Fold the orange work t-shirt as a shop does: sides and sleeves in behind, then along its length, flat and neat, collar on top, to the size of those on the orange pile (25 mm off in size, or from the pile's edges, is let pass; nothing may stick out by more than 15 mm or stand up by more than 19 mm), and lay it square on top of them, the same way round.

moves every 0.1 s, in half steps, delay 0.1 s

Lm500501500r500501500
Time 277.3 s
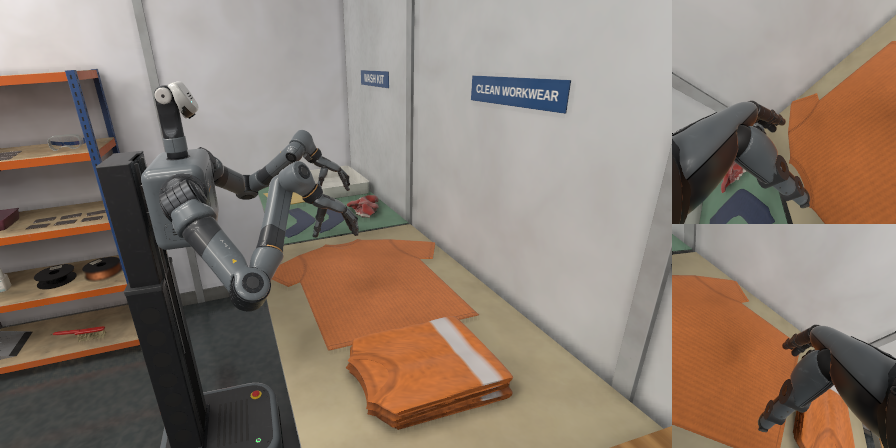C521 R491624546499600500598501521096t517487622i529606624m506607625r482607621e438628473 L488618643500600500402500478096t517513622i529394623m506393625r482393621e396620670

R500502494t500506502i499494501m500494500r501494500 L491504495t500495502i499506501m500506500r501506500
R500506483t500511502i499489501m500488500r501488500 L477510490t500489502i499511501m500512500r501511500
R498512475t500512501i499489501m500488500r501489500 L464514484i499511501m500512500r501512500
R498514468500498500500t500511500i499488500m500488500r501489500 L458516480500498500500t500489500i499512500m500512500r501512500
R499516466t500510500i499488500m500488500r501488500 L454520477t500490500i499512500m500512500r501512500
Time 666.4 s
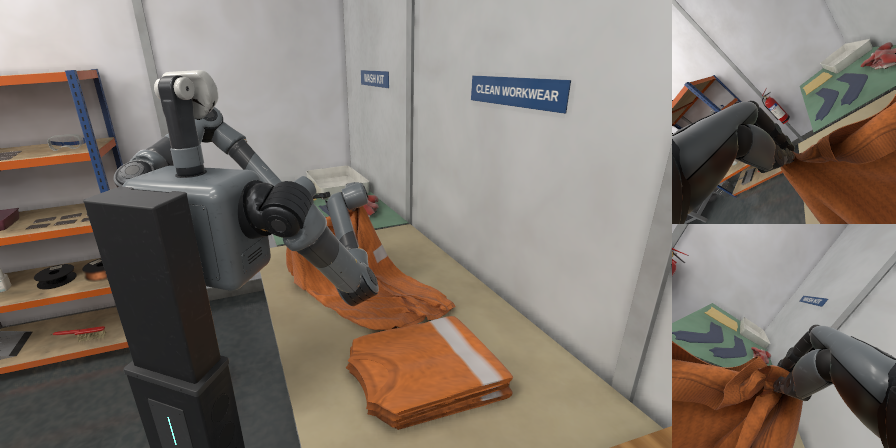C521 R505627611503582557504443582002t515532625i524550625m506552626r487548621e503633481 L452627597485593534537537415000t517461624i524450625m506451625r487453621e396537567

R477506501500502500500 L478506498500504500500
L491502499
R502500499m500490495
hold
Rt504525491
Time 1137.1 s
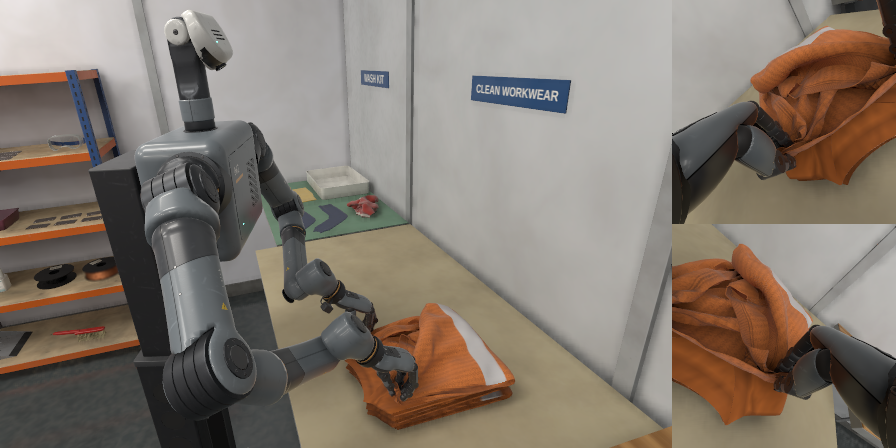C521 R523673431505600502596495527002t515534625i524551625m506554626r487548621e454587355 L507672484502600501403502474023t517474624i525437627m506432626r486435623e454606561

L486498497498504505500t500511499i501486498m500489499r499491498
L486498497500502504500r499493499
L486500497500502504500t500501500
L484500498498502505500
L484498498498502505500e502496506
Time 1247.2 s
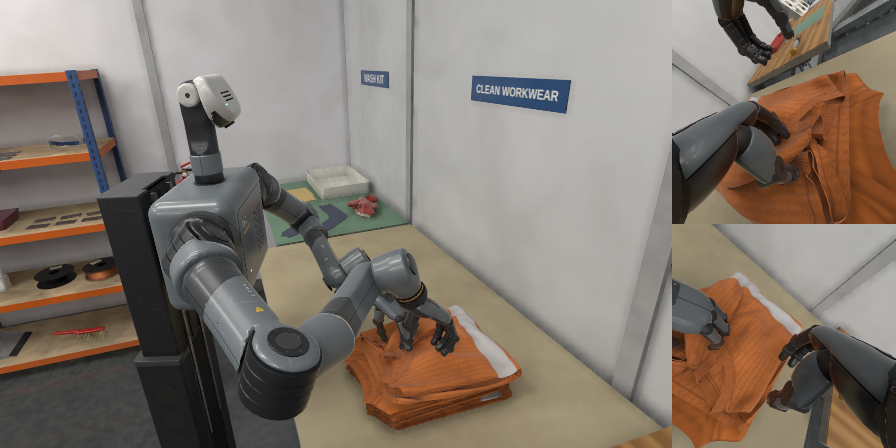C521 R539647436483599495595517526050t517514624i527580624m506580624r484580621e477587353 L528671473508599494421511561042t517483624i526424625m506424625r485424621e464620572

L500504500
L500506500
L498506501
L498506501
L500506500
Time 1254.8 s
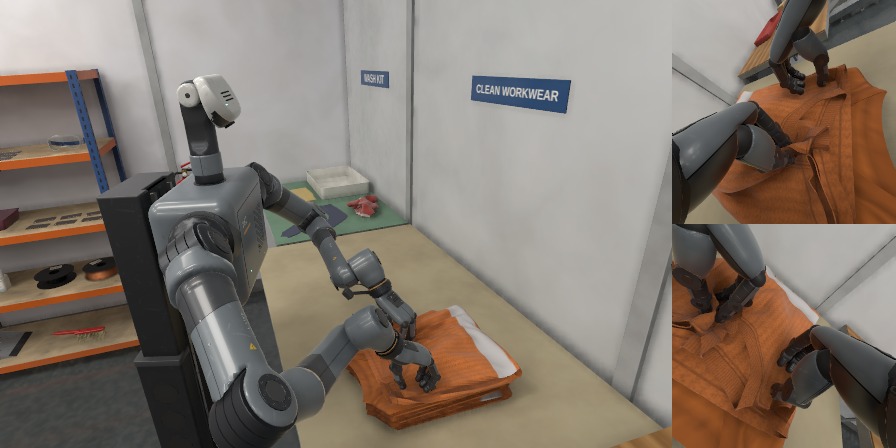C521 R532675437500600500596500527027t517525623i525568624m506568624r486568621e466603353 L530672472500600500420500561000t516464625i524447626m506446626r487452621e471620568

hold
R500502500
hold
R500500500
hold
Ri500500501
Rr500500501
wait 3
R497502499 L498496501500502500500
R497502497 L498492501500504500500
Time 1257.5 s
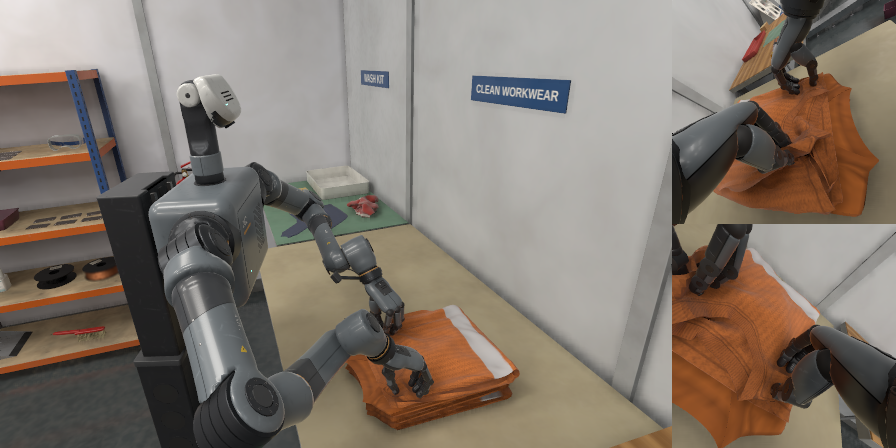C521 R527675434500600500596500527026t517525623i525568625m506568625r486568621e462602350 L522666477500600500432500573000t516463625i524447626m506446626r487452621e468612576

hold
Rm500498500
hold
hold
Rm500499500
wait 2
R497502497500500496500 L496500501500502500500
R494502496501500491500m500500499 L494500502500504500500
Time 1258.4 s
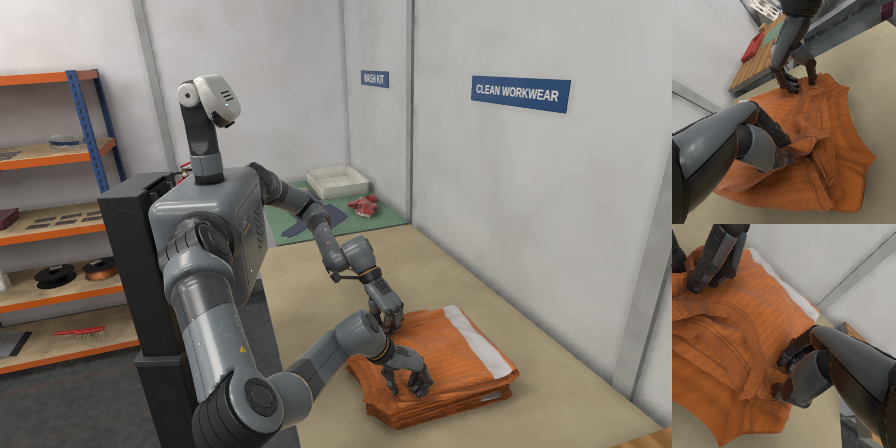C521 R527675434500600500596500527026t517525623i525568625m506567625r486568621e462602350 L522666477500600500433500574000t516463625i524447626m506446626r487452621e468611577

R494502496502500488500 L491500504500504500500
R492502497504500488500 L490500502500506500500
R491502495 L489500504500508500500
R491502495m500500501 L489500504500508500500
R493502494t499499501 L489500504500508500500
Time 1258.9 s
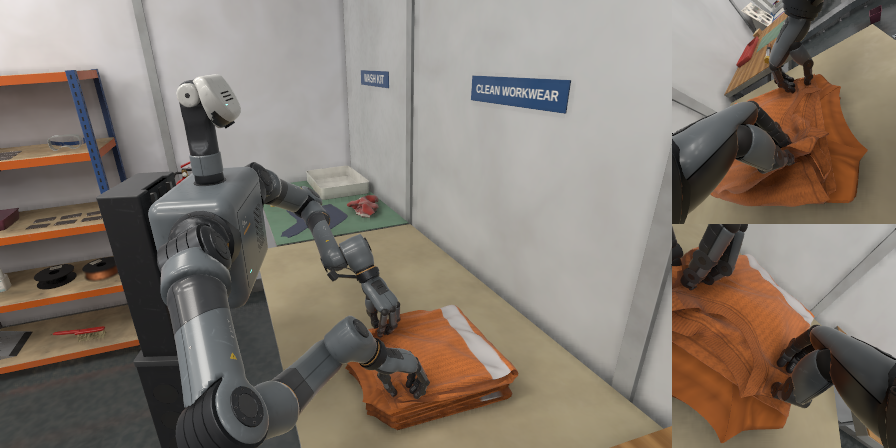C521 R526675433509600502596491527024t517527623i525567625m506568624r486568621e457603349 L519666478500600500437500578000t516463625i524447626m506446626r487452621e467610578

R493502494t499498501 L489500504500508500500
R491502495i500501500 L489500504500506500500
R491504495 L489500504500506500500
R491504495t499496501 L489500504500508500500
R491504495 L491502504500508500500
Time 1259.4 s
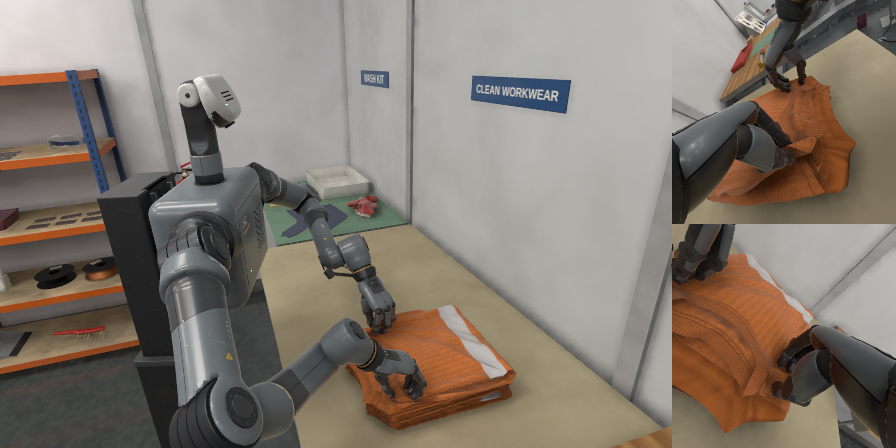C521 R524675432509600502596491527024t517528624i525569625m506568625r486568621e455602348 L516666480500600500443500582000t516463625i524447626m506446626r487452621e465607581

R493504494t499495501i500499500 L493502503500506500500
L494500502500504500500
R496504495t499494500m500499499 L496500501
hold
Rt499493500
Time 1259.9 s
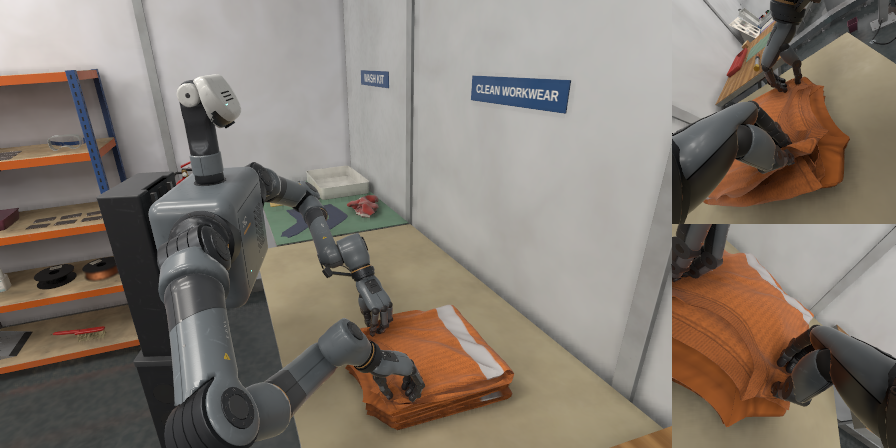C521 R523675431509600502596491527024t517527623i525568625m506568625r486568621e455602347 L515667480500600500446500584000t516463625i524447626m506446626r487452621e465606582

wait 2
Rt500495501
hold
Rt500501500i500498499r500495500
Rt501506499i500496499m500498500r501494500
R497504499499502498500t501508499i500495499 L496500500497502499500
R495504498500502496500 L494500500495502498500
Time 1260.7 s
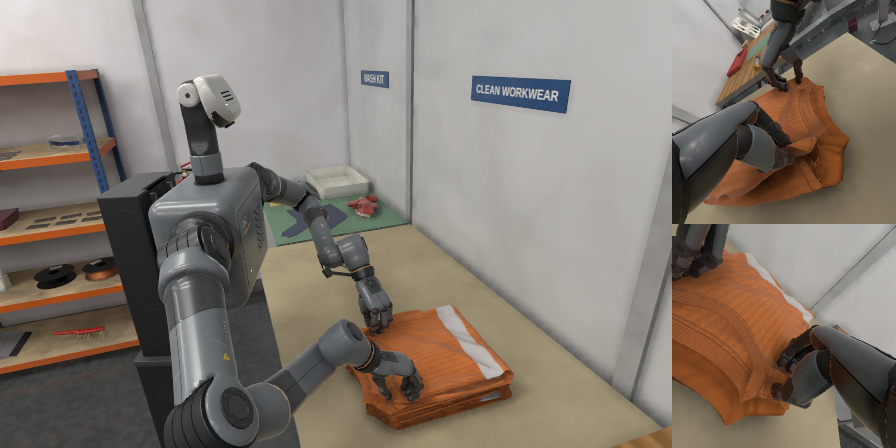C521 R523675431508600502596491527024t517526623i525566624m506568624r486564621e454602347 L515667480500600500446500584000t516463625i524447626m506446626r487452621e465606582

R495502498502500495500t500504500r500498500 L492502501495504498500
R493502499t500501500m500498500r500498500 L492502501494504496500
R493504499500500496500t500499501r500498500 L489502500492504497500
R492502497502500495500t500497501i500500501r500498500 L489504500492504497500
R490502497502500495500m500498500r500498500 L490506502491504495500
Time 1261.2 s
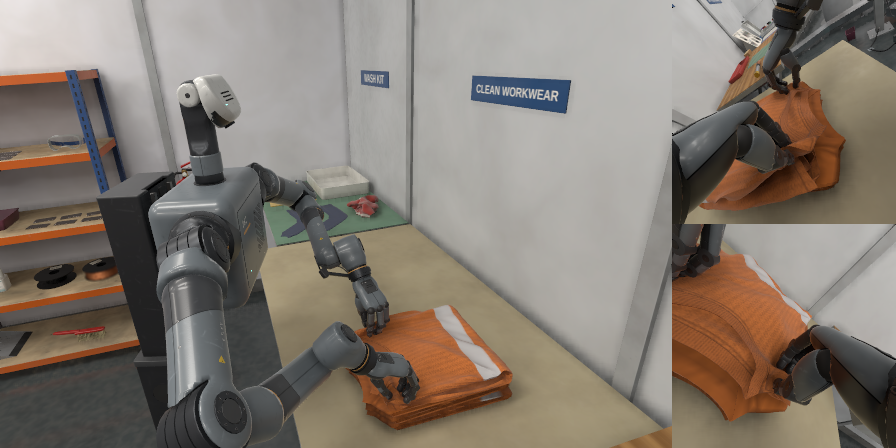C521 R521675430513599503596487527015t517533622i525563624m506566625r486561621e451602346 L512667480503600494449507586000t516463625i524447626m506446626r487452621e460605584

R488504498r500498500 L490508502491504495500
R488504498501502497500i500499500m500497500r500498500 L490506502491506495500
R490504497502502495500r500498500 L492508501491506495500
R490504497501500497500 L493508503492504497500
R490504497i500499500 L494508502492504497500
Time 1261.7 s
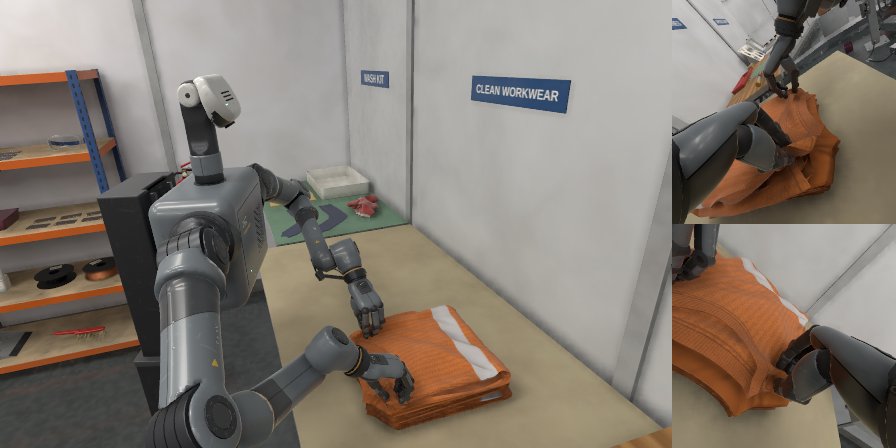C521 R519675430517599504595483526014t517533622i525563625m506565625r486558621e448603346 L510669480507599486454516587000t516463625i524447626m506446626r487452621e456605585

R492504497r500499500 L496506501
R495504498 L496506501495502498500
hold
Rt499496501m500498499
hold
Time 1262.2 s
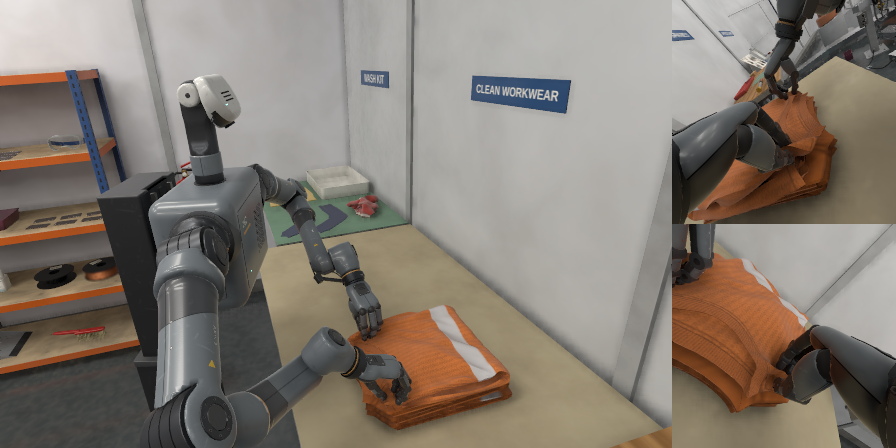C521 R518675430517599504595483526013t518534622i525562625m506565625r487557621e448603346 L509671481509598481456521587000t516463625i524447626m506446626r487452621e454604586

hold
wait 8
L498502501505500502500t502484495i499510497m500505498r500499500
L496502501508500503500t501495498i500500499m500496499r499490501
L496502501509500505500t500512499i501484500m500487499r498476502
L497504503510500504500t500521499i502478500m500478499r498475500
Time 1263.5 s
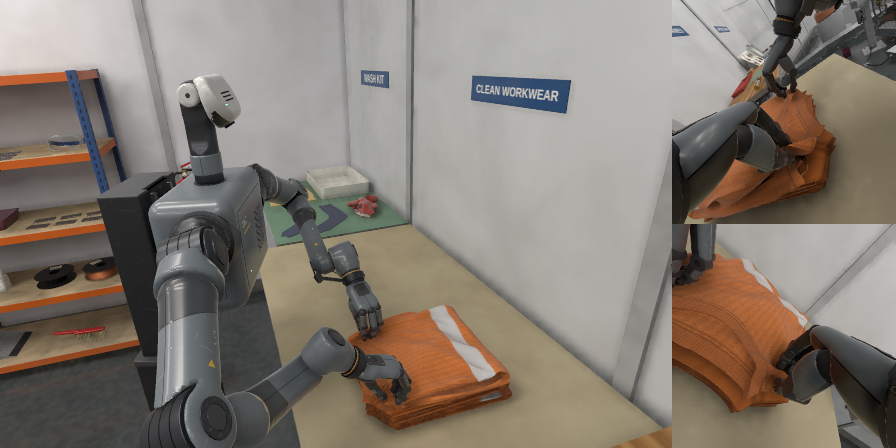C521 R518675430517599504595483526013t517534622i525562625m506564625r487557621e448603346 L509671481508599485456517588002t517463624i524445626m506443625r487446622e455604586

L498502505510500504500t500522499i502481499m500480499r499484499
L498502505509500505500t500512500i501488499m500488500r499491499
L498502505509502505500t500504500m500496500
L498502505509502505500
L496502506510500504500
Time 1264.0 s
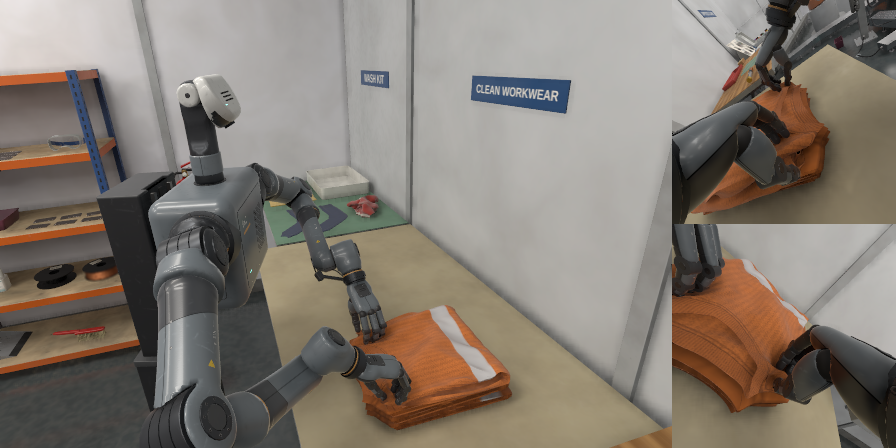C521 R518675430517599504595483526013t517534622i525562625m506564625r487557621e448603346 L508672483503600493456507589046t517485624i526422625m506422625r485423621e458603586

L497500508510500504500
L496500510509500505500
L497500514509500505500
L495500515510500504500
L495500515510500504500
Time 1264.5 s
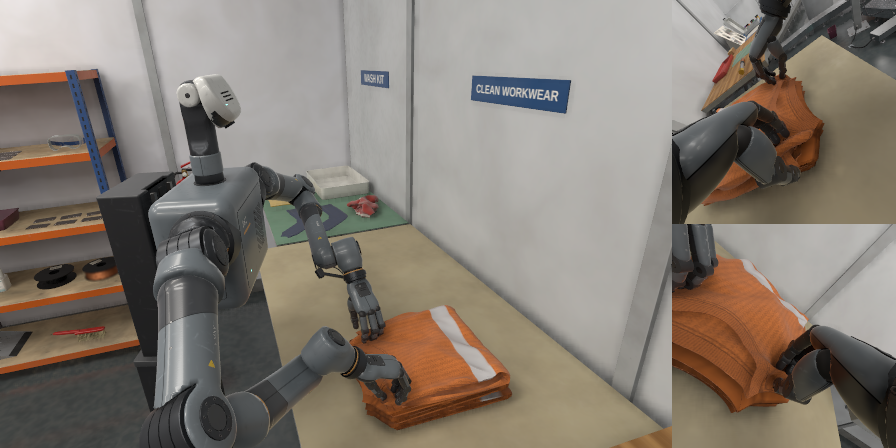C521 R518675430517599504595483526013t517534622i525562625m506564625r487557621e448603346 L507672486499600502456498590046t517485624i526422625m506421625r485422621e461601585

L497500514509500505500
L497498514509500505500m500501500
L495500515510500504500
L496500512510500504500
L496500512m500501500r500500499
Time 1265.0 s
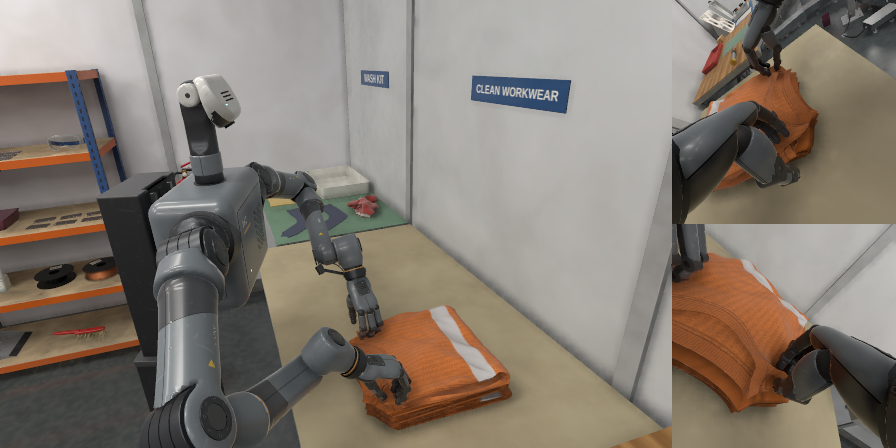C521 R518675430517599504595483526013t517534622i525562625m506564625r487557621e447603346 L506672490495599511456488589046t517485624i526421625m506422625r485422621e463598586

L495500515i500501500
L497500514
L498502512
L497502510i500502500
L497500510r500500501
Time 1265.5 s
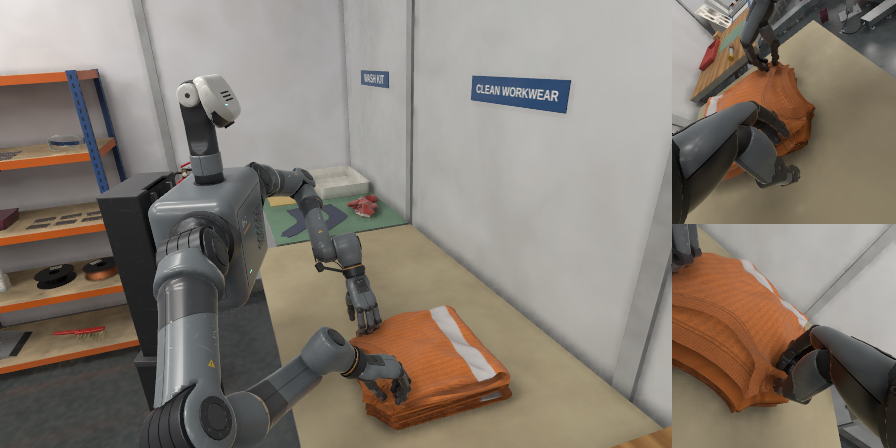C521 R518675430517599504595483526013t517534622i525562625m506564625r487557621e448603346 L505672494494599513456486589046t517485624i526422625m506422625r485422620e461595587

L497496510i500500499
L497494508i500499500
L500496504i500499500
hold
hold
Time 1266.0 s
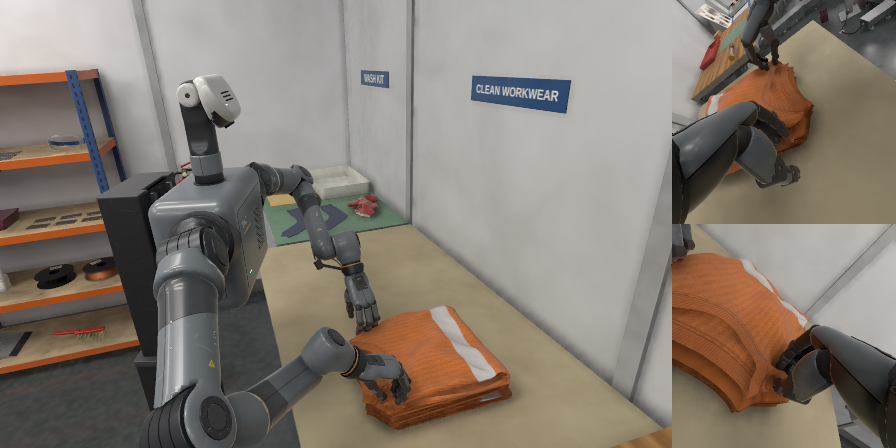C521 R518675430517599504595483526013t517534622i525562625m506564625r487557621e448603346 L504671496494599512456486589046t517485624i526422625m506422625r485422621e460593588

L500500500
R497504497
R497504497499500498500t500495501i500502500m500501500r500503500 L500496500500496500500
R497504497501500497500t500492501i500505500m500504500r499509500 L500490500500490500500
R495504498501500497500t499490501i501507500m500505500r499510500 L500486500500486500500
R495502498501500497500t499490501i501506500m500505500r499510500 L502484499501486502500
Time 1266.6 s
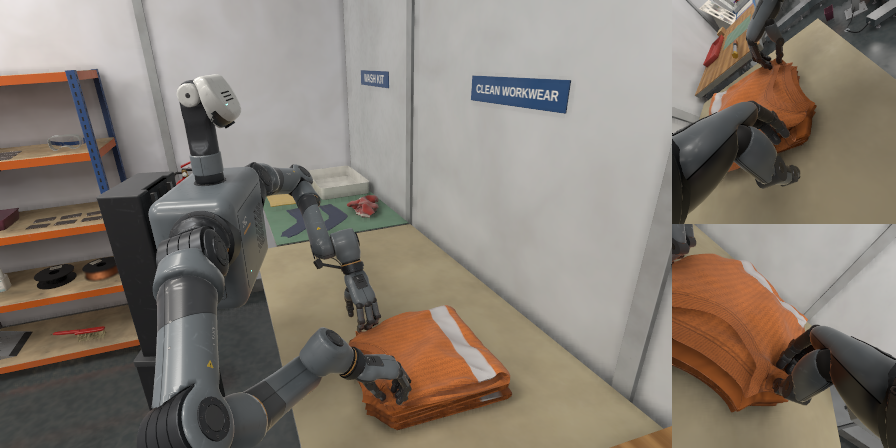C521 R517675430518598505595481526019t517531622i525566624m506568625r486564621e446602345 L504669496493599512450486586046t517485624i526422625m506422625r485422621e459593589

R497502497501500497500t499490501 L504484499503484501500
R497502497501500497500t500491501 L504484499502484499500
R497500499501500497500t500492501e499496498 L504486499500484500500
R497498499501500497500t500493501 L502486495500488500500e481534495
R499496498501500497500t499494501m500499500 L504486494500488500500e445592481
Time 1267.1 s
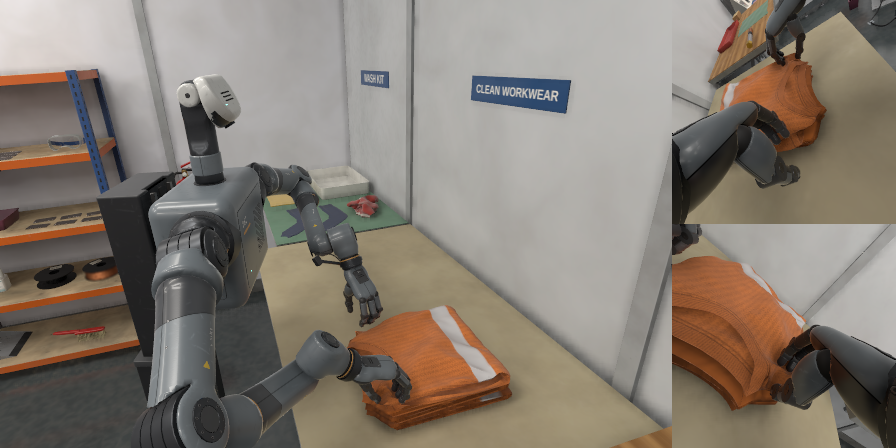C521 R516675429520598506594479526032t517522623i526570624m506571625r485570621e445602345 L505665496491599512440485578046t517485624i526422625m506422625r485422621e458593589

R500492500501500497500t499497501 L506484498500484500500e420628463
R500488500t500501500r500498500 L507482501500478500500e422624445
R500486500t501508499i500498500m500498500r501494500 L511480500502476499500e444600441
R500484500t500504499i500501500m500501500r500501500 L513480499503478501500e469574444
R503482501499500503500t500502500i500501500m500501500r500502500 L514480497503478501500e490548459
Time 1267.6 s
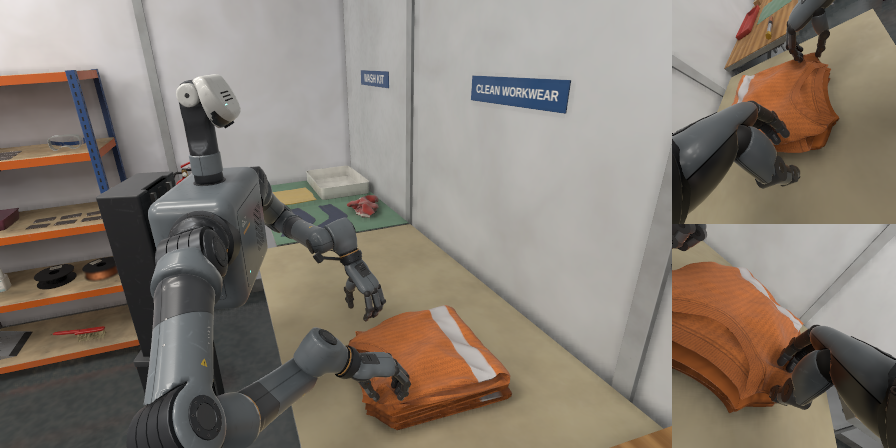C521 R516672429522597506594478526029t517524623i526569624m506569625r486567621e445600344 L507660495488599509425485565046t517485624i526422625m506422625r485422621e440624576

R504480500498500505500i500501500 L516480496502476499500e506528472
R505476502497500508500r500501500 L516480496502476499500
R505474502497500510500 L515482494503476501500
R508470503497500510500 L517482493501476502500
R512470502496500510500 L517484493500476500500
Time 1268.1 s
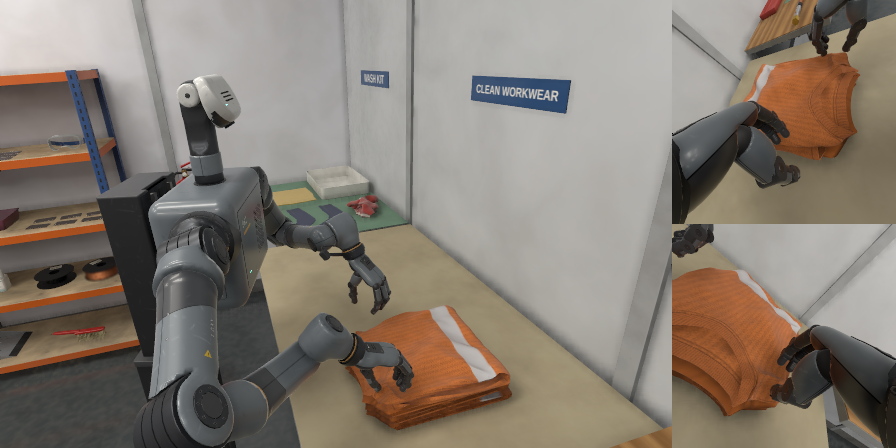C521 R517666429515599504595484526031t517523624i526570625m506570625r485570621e448596343 L511655494486599507414484548046t517485624i526422625m506422625r485422621e443629570

R515468505496500512500 L517484495502476499500
R517468506496500512500 L517484493500478500500
R522468506496500512500 L519486493500478500500
R525468507497500514500 L519486493502478499500
R527470508497500514500 L519488493501478502500
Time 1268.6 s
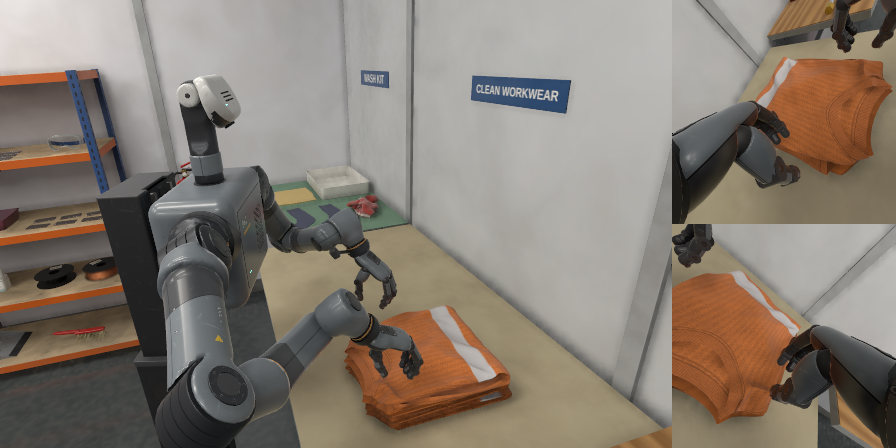C521 R522657431504600501596496526031t517523624i526570625m506570625r485570621e455591344 L516651492484599504405484527046t517485624i526422625m506422625r485422621e449633564

R531474507496500512500e541480511 L517488495501478502500
R531476507494500513500 L517488495500480500500
R529476508494498513500 L517490493500480500500
R530478510496498512500 L515490494502482499500
R529482508497500510500 L513492495502484499500
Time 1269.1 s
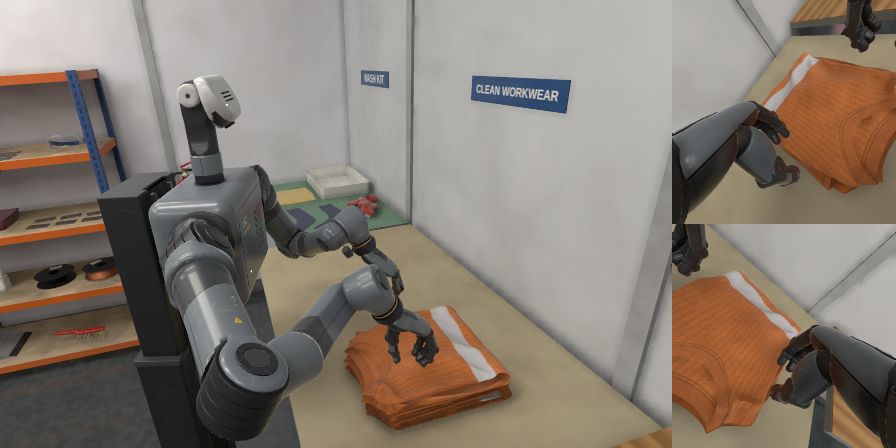C521 R531650433490599497596510527031t517523624i526570625m506570625r485570621e468587348 L521648490483599501402483506046t517485624i526422625m506422625r485422621e456636556

R528484506497500510500 L513492495500484500500
R526484507497500510500 L513494495500486500500
R522486506497500508500 L512494497500486500500
R517490506498500505500 L509494496500488500500
hold
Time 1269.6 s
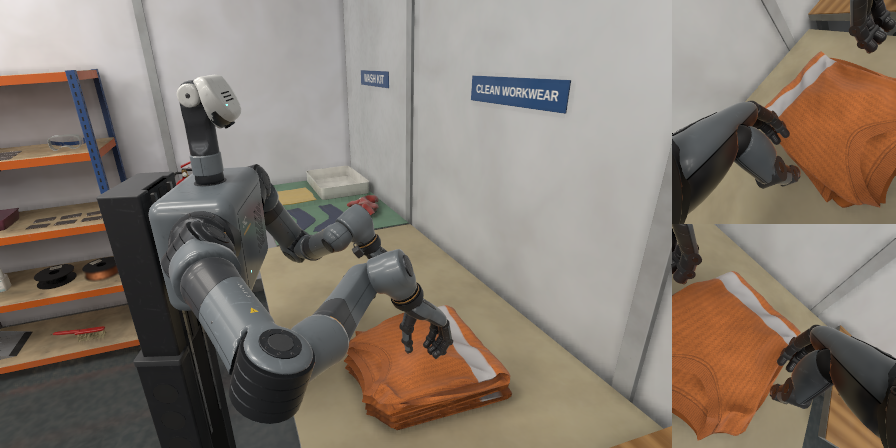C521 R537647434483598495595518526031t517523624i526570625m506570625r485570621e474586352 L524646489483599499402483494046t517485624i526422625m506422625r485422621e460637553

R503498501
R500500500500500500500
hold
hold
Rt515506500i501511501m500505501r500501500
Rt539524493i503533497m500526504r499513502
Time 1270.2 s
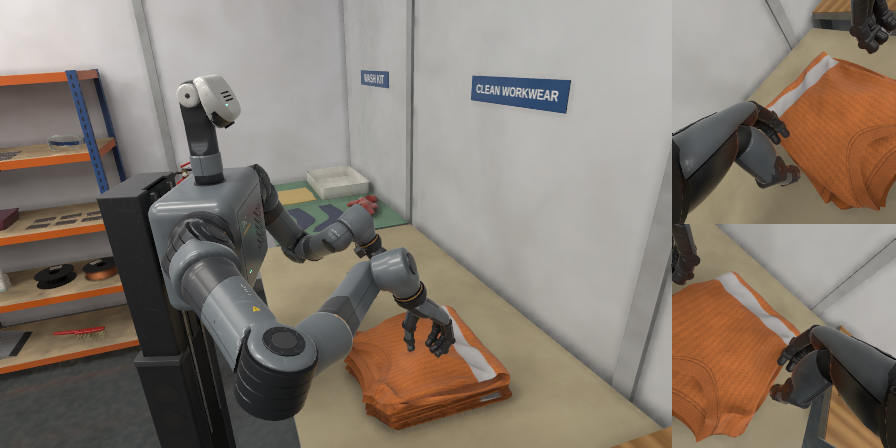C521 R537646434482598495595519526031t517523624i526570625m506570625r485570621e476586353 L524646489483599499402483492046t517485624i526422625m506422625r485422621e461637552

Rt550544478i506556485m500557495r496539499
Rt535557462i506553477m500569479r495554490
Rt501558457i504536477r494556474
Rt485539471i502516486m500524482
Rt485518488i501507493m500508491
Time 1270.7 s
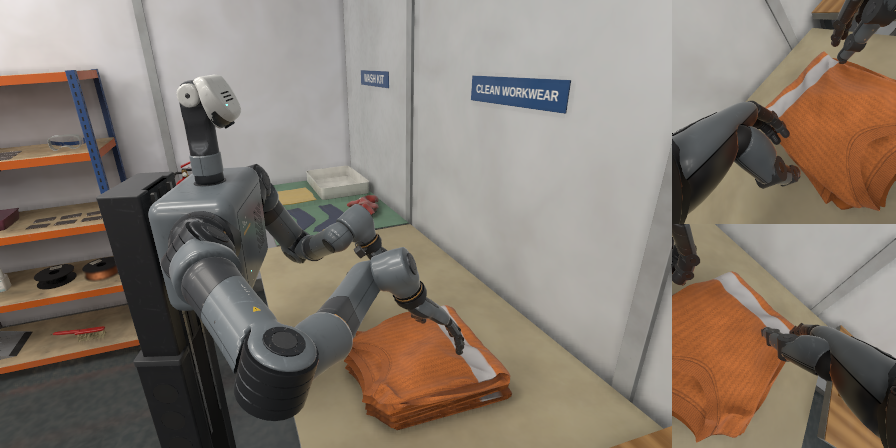C521 R537646434482598495595519526038t573585586i532635604m506644611r480628612e476586353 L524646489483599499402483492046t517485624i526422625m506422625r485422621e461637552

Ri500503496m500505495r499505495
hold
R500506504501498497500m500501499
R500512511503496492500m500500499
R500518515506492489500m500500499
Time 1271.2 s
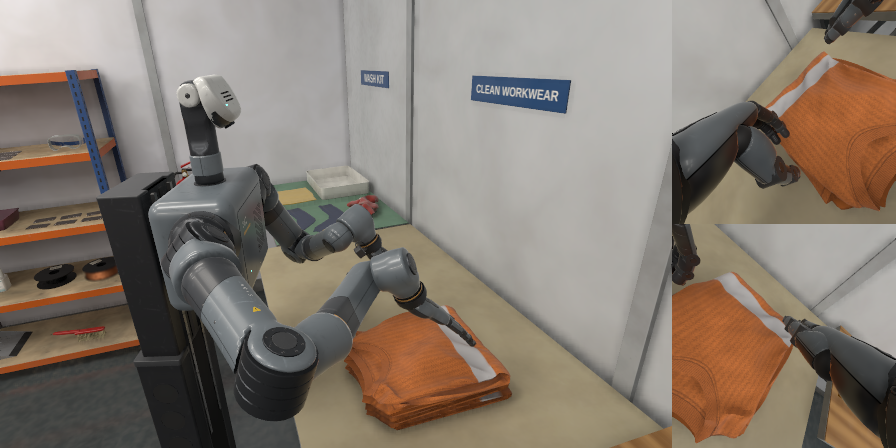C521 R537647435483598495595518527028t559603574i533642596m506653602r478645597e476586353 L524646489483599499402483492046t517485624i526422625m506422625r485422621e461637552

R500520515508492488500
R499524518507490486500
R497526519507490484500
R499528518509490484500m500500501
R499530518509490484500
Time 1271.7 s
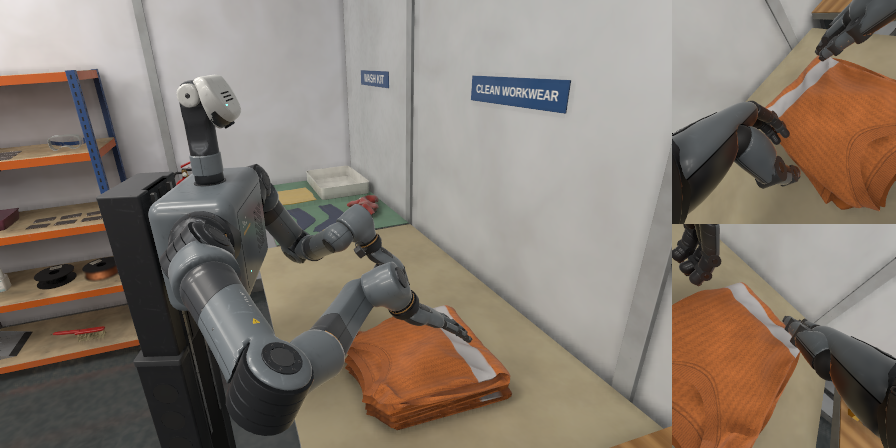C521 R538653440497600501593503536029t559603574i533642596m506653601r478645597e472593352 L524646489483599499402483492046t517485624i526422625m506422625r485422621e461637552

R497532519509488484500
R495534519510488483500
R493536516510488481500m500500499
R493534516510488481500
R493534516510488483500m500500499
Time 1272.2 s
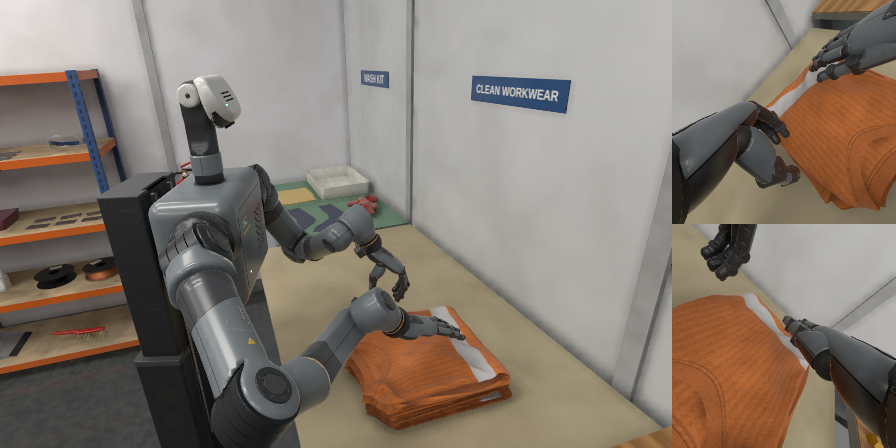C521 R537662445511599509588486545028t559603574i533642596m506653602r478645597e467601352 L524646489483599499402483492046t517485624i526422625m506422625r485422621e461637552

R493534514509490484500
R493534514509490484500
R494532511509490484500
R493528509509490485500
R492526507507492486500e468532511
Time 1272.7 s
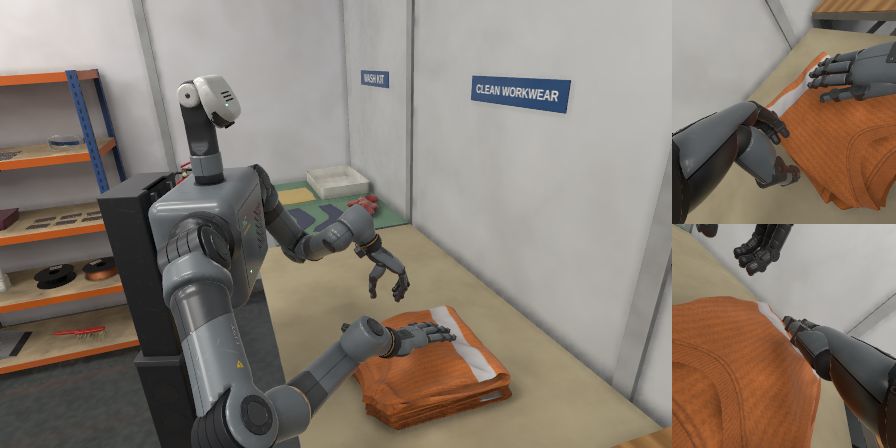C521 R535671449526595519578468553028t559603574i533642596m506653601r478645597e456614354 L524646489483599499402483492046t517485624i526422625m506422625r485422621e461637552

R494524507506494489500e470530512
R496520506505494491500e470530512
R497512503502496495500
hold
hold
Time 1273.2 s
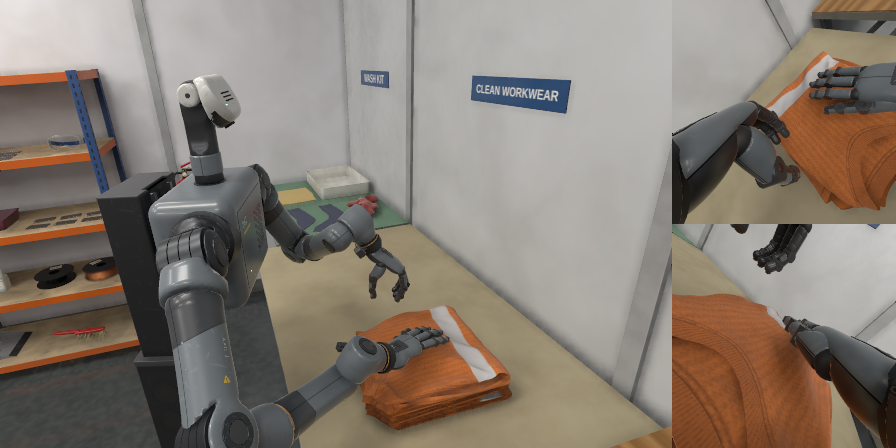C521 R534676451532591525573460556028t559603574i533642596m506653601r478645597e450620357 L524646489483599499402483492046t517485624i526422625m506422625r485422621e460637552

hold
R500502500
R500506500
R500508500
R500508500
R500508500
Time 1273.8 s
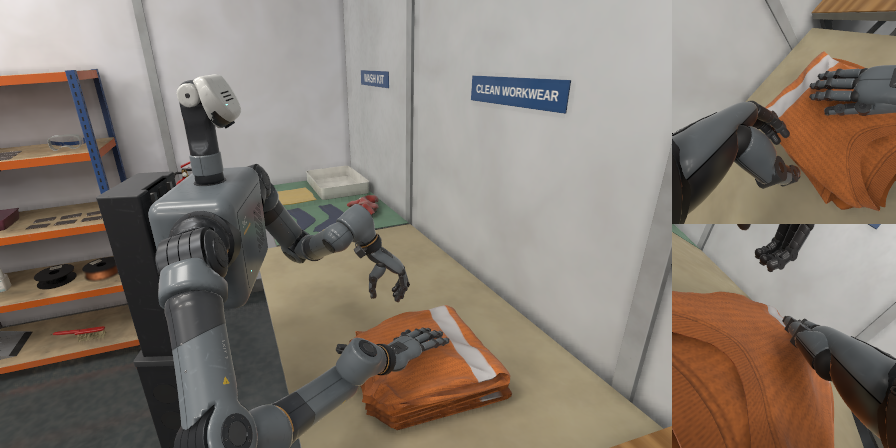C521 R534677451532591525572459556028t559603574i533642596m506653601r478645597e450621357 L524646489483599499402483492046t517485624i526422625m506422625r485422621e460637552

R500508500
R500510500
R500510500
R500508500
R500508500
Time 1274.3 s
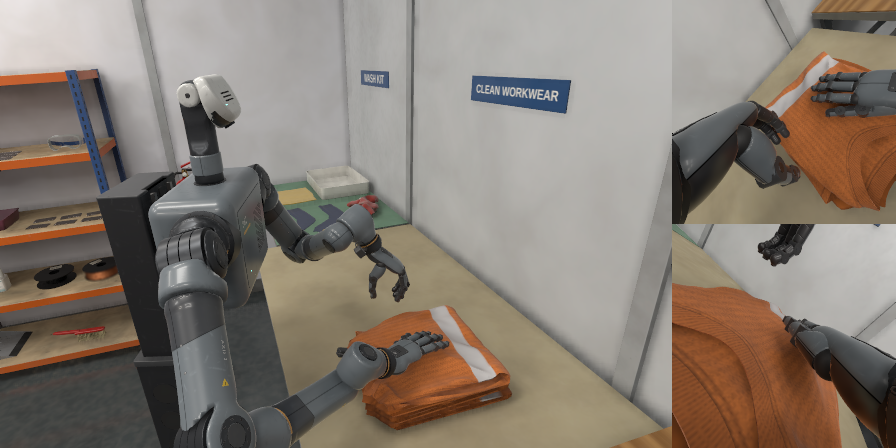C521 R534680451532591525572459556028t559603574i533642596m506653601r478645597e449623359 L524646489483599499402483492046t517485624i526422625m506422625r485422621e460637552

R500510500
R500510500
R499508498
R499508498
R500508500
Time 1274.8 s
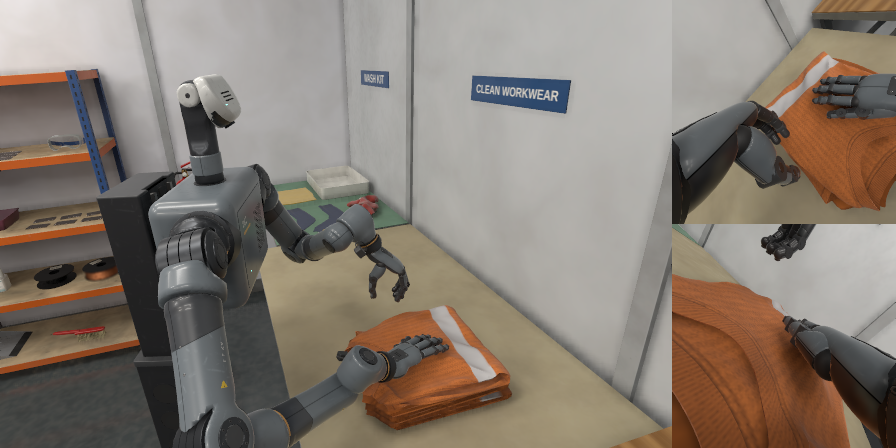C521 R534683451532591525573459556028t559603574i533642596m506653601r478645597e447624360 L524646489483599499402483492046t517485624i526422625m506422625r485422621e460637552

R501508502
R501508502
R500510500
R499510498
R499510498
